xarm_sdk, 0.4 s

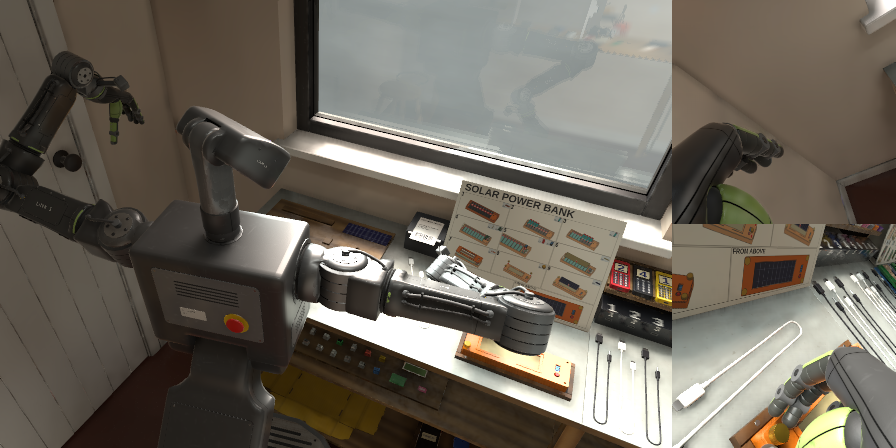R 292 -510 46, 2 -2 -100, 24 -97 3, 21, tips 16 28 124, 23 65 125, 6 64 125, -10 40 65, -21 39 58. L 403 446 394, 0 0 -100, -100 0 0, 96, tips 15 12 123, 21 -106 124, 4 -106 125, -13 -107 122, -28 -104 102. Base. Camera -596 -346 1006, 77 17 -62, 24 -97 3
right.set_servo_cartesian([292.2, -510.4, 46.2, 178.5, -0.5, 13.8])
right.set_gripper_position(184)
right.move_thumb(16.0, 28.3, 124.3)
right.move_index(23.4, 64.6, 124.9)
right.move_middle(6.2, 63.6, 125.4)
right.move_ring(-10.0, 40.0, 65.2)
right.move_little(-21.2, 39.3, 58.1)
left.set_servo_cartesian([402.6, 445.9, 393.9, 179.9, -0.1, -90.0])
left.set_gripper_position(850)
left.move_thumb(15.1, 12.0, 123.1)
left.move_index(21.1, -105.6, 124.2)
left.move_middle(4.0, -106.2, 125.3)
left.move_ring(-12.5, -106.9, 121.5)
left.move_little(-28.1, -104.4, 102.2)
base.move(0.0, 0.0, 0.0)

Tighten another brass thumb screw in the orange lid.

right.set_servo_cartesian([288.0, -511.7, 46.6, 178.7, -0.3, 57.4])
right.set_gripper_position(175)
right.move_thumb(15.4, 29.0, 124.3)
right.move_index(23.4, 64.3, 125.1)
right.move_middle(6.4, 63.7, 125.4)
right.move_ring(-10.1, 40.2, 65.7)
right.move_little(-21.2, 39.3, 59.5)
left.set_servo_cartesian([399.7, 445.2, 395.2, 179.9, 0.0, -90.0])
base.move(0.1, 0.0, 0.0)
